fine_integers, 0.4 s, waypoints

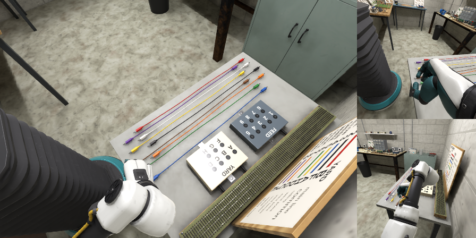R 373 -299 127, -42 20 -88, 42 91 1, 5, tips 17 32 106, 18 62 107, 6 43 74, -10 40 66, -21 39 60. Base. Camera 477 -484 694, 22 42 -88, 84 -55 -5
37315,-29917,12711,-5731,-26006,-1507,526,1734,3226,10607,1793,6163,10742,638,4339,7441,-1010,4013,6634,-2138,3928,5986,0,0,0

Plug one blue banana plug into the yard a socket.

37304,-29886,12704,-5737,-26000,-1511,539,1733,3163,10584,1755,6178,10745,643,4333,7447,-1013,4013,6638,-2104,3884,5958,-1691,-7328,1755
